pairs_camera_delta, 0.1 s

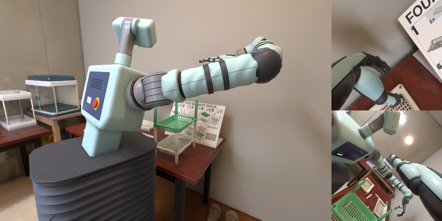R 225 -168 738, -47 80 38, -80 -56 20, 25, tips 47 87 62, 22 120 82, 4 129 86. L -37 -59 1364, -9 100 -2, -52 -7 -85, 55, tips 12 -5 105, 20 -73 105, 5 -73 105. Base. Camera 1109, 2 -97 -24

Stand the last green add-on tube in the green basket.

R: position x=+0 y=+1 z=+0 grip=+1 thumb thumb_x=+0 thumb_y=-1 thumb_z=+0 index index_x=+0 index_y=+0 index_z=+0 middle middle_x=+0 middle_y=+1 middle_z=-1 | L: position x=-27 y=+18 z=+38 rotation rx=+7.3 ry=-1.6 rz=+2.9 grip=+1 thumb thumb_x=+0 thumb_y=+0 thumb_z=+0 index index_x=+0 index_y=+0 index_z=+0 middle middle_x=+0 middle_y=+0 middle_z=+0 | base forward=+0 left=+0 turn_left=+0.0
